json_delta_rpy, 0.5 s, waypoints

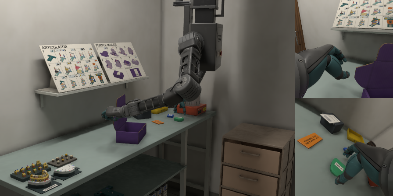R 229 -408 68, 0 1 -100, 83 -55 0, 86, tips 15 -4 124, 24 97 125, 6 97 125, -10 40 66. L 478 313 181, 47 -55 -69, -88 -33 -33, 35, tips 15 -22 125, 23 -72 125, 6 -72 125, -10 -40 67. Base. Camera -300 1972 671, 31 -93 -20, -95 -32 0

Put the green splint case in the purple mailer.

{"right": {"position": {"x": 1.0, "y": -4.9, "z": 0.1}, "rotation": {"roll": 0.0, "pitch": 0.0, "yaw": -4.1}, "thumb": {"thumb_x": 0.0, "thumb_y": -0.2, "thumb_z": 0.0}, "index": {"index_x": -0.1, "index_y": 0.4, "index_z": -0.1}, "middle": {"middle_x": 0.8, "middle_y": -0.3, "middle_z": 0.3}, "ring": {"ring_x": 0.0, "ring_y": 0.0, "ring_z": 0.1}}, "left": {"position": {"x": 0.1, "y": -0.1, "z": 0.0}, "thumb": {"thumb_x": -0.3, "thumb_y": 0.4, "thumb_z": -0.4}, "index": {"index_x": 0.0, "index_y": -0.6, "index_z": 0.3}, "middle": {"middle_x": 0.1, "middle_y": 0.3, "middle_z": 0.4}, "ring": {"ring_x": 0.0, "ring_y": 0.0, "ring_z": -0.1}}}
